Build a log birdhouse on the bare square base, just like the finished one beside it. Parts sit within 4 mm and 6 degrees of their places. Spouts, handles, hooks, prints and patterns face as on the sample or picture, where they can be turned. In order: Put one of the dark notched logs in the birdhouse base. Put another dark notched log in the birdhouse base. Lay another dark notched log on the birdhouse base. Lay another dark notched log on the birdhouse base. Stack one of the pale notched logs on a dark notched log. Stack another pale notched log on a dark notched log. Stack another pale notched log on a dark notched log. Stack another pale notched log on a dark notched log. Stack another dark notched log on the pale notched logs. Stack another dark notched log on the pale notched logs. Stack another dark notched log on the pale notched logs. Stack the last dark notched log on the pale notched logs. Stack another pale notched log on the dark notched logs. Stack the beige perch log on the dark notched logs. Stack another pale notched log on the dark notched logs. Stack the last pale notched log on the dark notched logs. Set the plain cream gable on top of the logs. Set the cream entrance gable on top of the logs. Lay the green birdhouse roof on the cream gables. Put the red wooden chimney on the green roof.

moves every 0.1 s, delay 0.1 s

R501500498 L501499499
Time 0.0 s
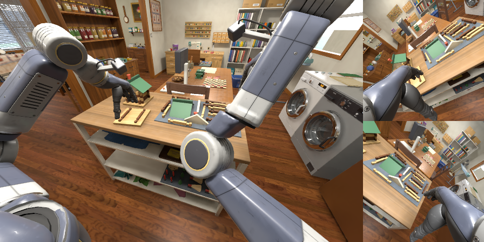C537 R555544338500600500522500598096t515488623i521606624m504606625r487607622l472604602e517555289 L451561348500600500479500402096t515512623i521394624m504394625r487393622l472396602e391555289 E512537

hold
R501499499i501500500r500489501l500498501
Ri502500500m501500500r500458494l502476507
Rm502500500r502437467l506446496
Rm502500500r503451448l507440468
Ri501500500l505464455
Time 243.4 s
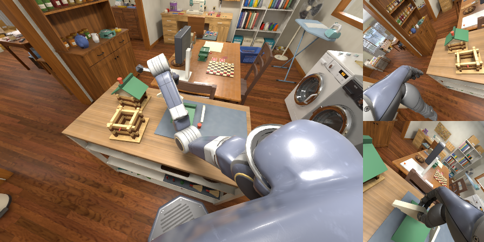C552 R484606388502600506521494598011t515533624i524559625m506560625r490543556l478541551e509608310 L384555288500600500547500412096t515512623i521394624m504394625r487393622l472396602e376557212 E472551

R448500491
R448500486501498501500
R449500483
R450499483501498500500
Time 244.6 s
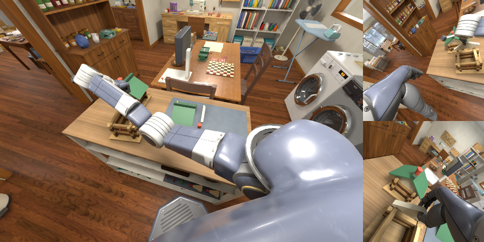C552 R425609374501600507516493598011t515533624i524559625m506560625r490543556l478541551e485583303 L385555288500600500547500412096t515512623i521394624m504394625r487393622l472396602e376557213 E472551

hold
hold
Ri498491497m500493497
hold
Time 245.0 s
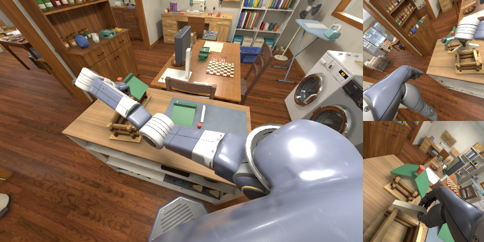C552 R424611374501600507516493598011t515533624i524559625m506560625r490543556l478541551e485583303 L385555288500600500547500412096t515512623i521394624m504394625r487393622l472396602e376557212 E472551

R502499500
hold
hold
R502499499
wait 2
R502502499499499501500
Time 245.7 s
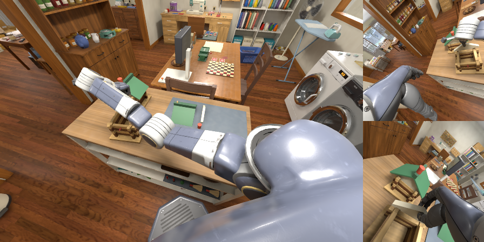C552 R424611374501600507516493598011t515533624i524559625m506560625r490543556l478541551e485583303 L385555288500600500547500412096t515512623i521394624m504394625r487393622l472396602e376557212 E472551

R502506498498499501500
R502509499498499501500
R502509499
R502509499
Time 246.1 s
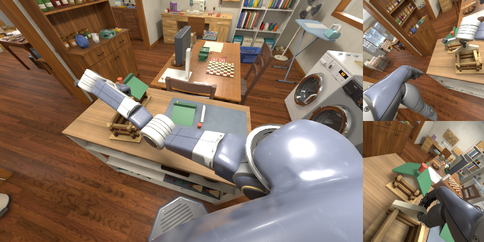C552 R424615374500600505515495599011t515533624i524559625m506560625r490543556l478541551e485585303 L385555288500600500547500412096t515512623i521394624m504394625r487393622l472396602e376557212 E472551

R502508499
R502506499
R502503499
R502501499
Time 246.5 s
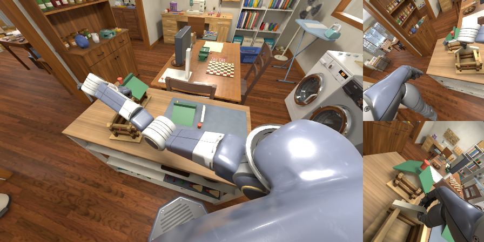C552 R424618374500600505515495599011t515533624i524559625m506560625r490543556l478541551e486587303 L385555288500600500547500412096t515512623i521394624m504394625r487393622l472396602e376557212 E472551

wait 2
Rt501508498i499496499m500497499
Rt500499500i500499500m500499500
Rt500499500i500501500m500501500
Rt500498500i500503500m500503500
Rt500497500i500504500m500504500
Rt500494500i500506500m500506500r500499502l500499501
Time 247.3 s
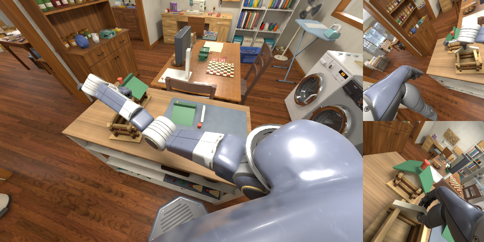C552 R424618374500600505515495599016t515531625i524562626m507562626r490543556l478541551e486587303 L385555288500600500547500412096t515512623i521394624m504394625r487393622l472396602e376557213 E472551

Rt500496500r500497503l501497503
Rr500499505l501498505
Rr500499504
hold
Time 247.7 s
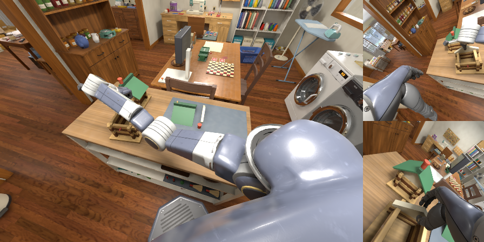C552 R424618374500600505515495599026t515526625i524567626m507567626r490541560l479539555e486587303 L385555288500600500547500412096t515512623i521394624m504394625r487393622l472396602e376557212 E472551

R502496500r500500502l500500502
R502491500r500500502
R507487500r500500502l500500502
R516487501r500500502
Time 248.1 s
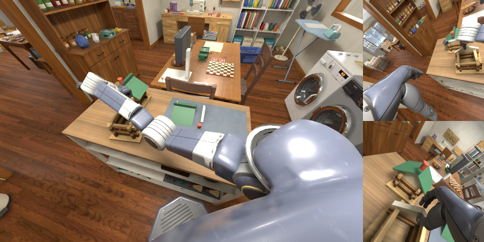C552 R425616374500600505515495599026t515526625i524567626m507567626r490541563l478539557e486586303 L385555288500600500547500412096t515512623i521394624m504394625r487393622l472396602e376557212 E472551

R529491503499497500500r500500502l501500502
R542496505499493499500r500500502
R548499506500489498500
R548499506500485498500
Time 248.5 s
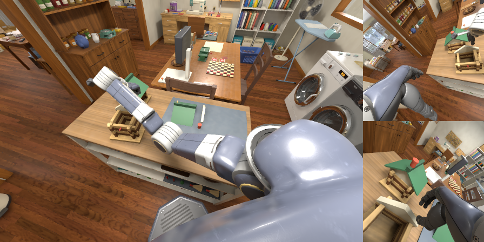C552 R438613376500600504507496600026t515526625i524567626m507567626r490541565l479539560e492595304 L385555288500600500547500412096t515512623i521394624m504394625r487393622l472396602e376557213 E472551

R546499505500483498500
R544499505501482498500
R544499505501482497500
R544499506501483497500
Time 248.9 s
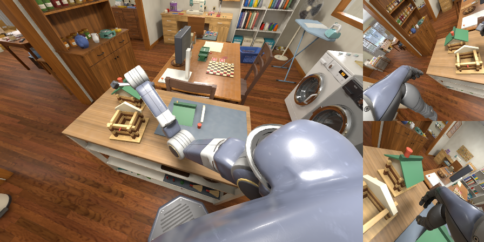C552 R458613378502600506481495598026t515526625i524567626m507567626r490541566l479539560e504609304 L385555288500600500547500412096t515512623i521394624m504394625r487393622l472396602e376557212 E472551

R544500506501483498500
R544500505501482498500
R544499505501482498500
R544499505501482498500
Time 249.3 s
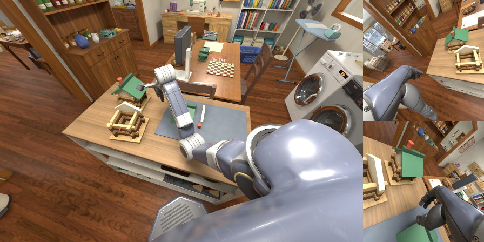C552 R475613380503600508459494591026t515526625i524567626m507567626r490541566l479539560e515615305 L384555288500600500547500412096t515512623i521394624m504394625r487393622l472396602e376557212 E472551

R545500505501483498500
R545500505502483498500
R544501505502482498500
R544502505501482498500
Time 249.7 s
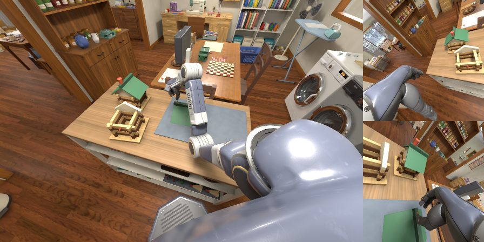C552 R496613383504599512434494575026t515526625i524567626m507567626r490541566l479539560e524618307 L384555288500600500547500412096t515512623i521394624m504394625r487393622l472396602e375557212 E472551

R544504505501483498500
R544505505502483499500
R544507505502482499500
R543508505502482499500
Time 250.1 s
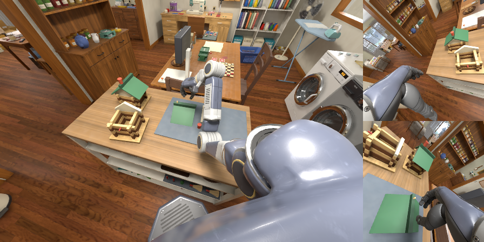C552 R515615386502599515416494554026t515526625i524567626m507567626r490541566l479539560e533617310 L384555288500600500547500412096t515512623i521394624m504394625r487393622l472396602e375557212 E472551

R542512505503483499500
R541517504503483499500
R537522503502485500500
R531526503501488500500
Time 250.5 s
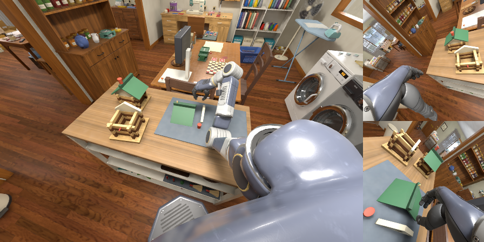C552 R533621388499598519405493530026t515526625i524567626m507567626r490541566l479539560e543615314 L384555288500600500547500412096t515512623i521394624m504394625r487393622l472396602e375557212 E472551

R522528502501492499500
R513529501501496499500
R506525500
R502516499
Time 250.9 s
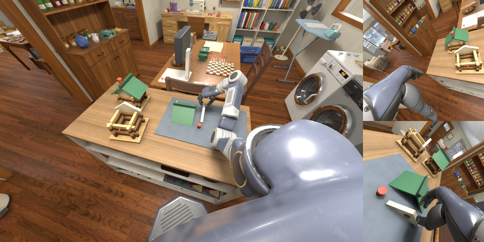C552 R541634389497598520402493520026t515526625i524567626m507567626r490541566l479539560e548616312 L384555288500600500547500412096t515512623i521394624m504394625r487393622l472396602e375557212 E472551

R500508499
R500503499
hold
hold
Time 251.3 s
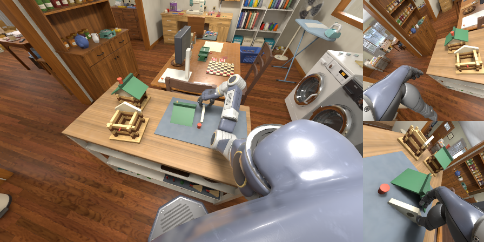C552 R542638389497598520402493520026t515526625i524567626m507567626r490541566l479539560e548617311 L384555288500600500547500412096t515512623i521394624m504394625r487393622l472396602e375557212 E472551

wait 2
R500502500
R500505500
R500509500
R500511500
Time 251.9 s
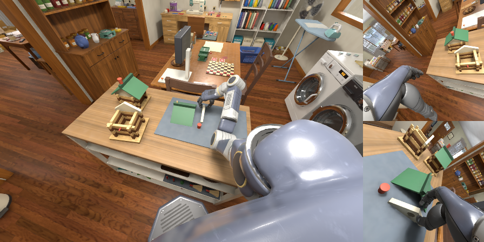C552 R541639389498598520402493520026t515526625i524567626m507567626r490541566l479539560e548618311 L384555288500600500547500412096t515512623i521394624m504394625r487393622l472396602e375557212 E472551

R500510499
R500508499
R501506499
R501503499
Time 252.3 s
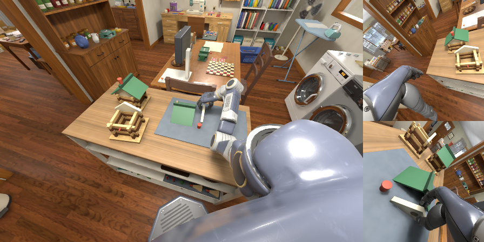C552 R541644389498598520402493520026t515526625i524567626m507567626r490541566l479539560e548619309 L384555288500600500547500412096t515512623i521394624m504394625r487393622l472396602e375557212 E472551

hold
R500500499
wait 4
Rt500506500i500494500m500494500
hold
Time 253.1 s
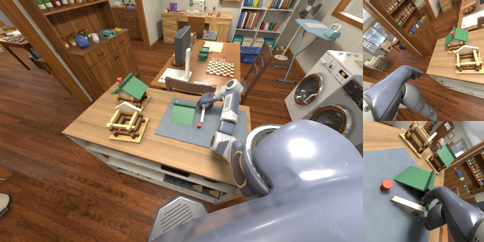C552 R541644389498598520402493520025t515526625i524567626m507567626r490541566l479539560e548619309 L384555288500600500547500412096t515512623i521394624m504394625r487393622l472396602e375557212 E472551

Rt500506500i500494500m500494500
Rt500506500i500494500m500494500
Rt500501500i500494500m500494500
Rt500505499i499497499m500498499
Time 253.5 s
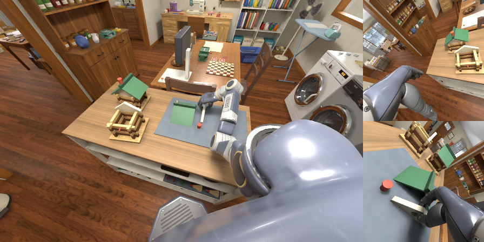C552 R541644389498598520402493520013t515532625i524560626m507560626r490541566l479539560e548619309 L384555288500600500547500412096t515512623i521394624m504394625r487393622l472396602e375557212 E472551

Rt501512496i499496498m499497497r500500498l500501498
Rt502519493i498494497m499495496r500500497l500500497
R501496499m499493497l501500497
R501490499i498491497m500491497r500500497l501500497
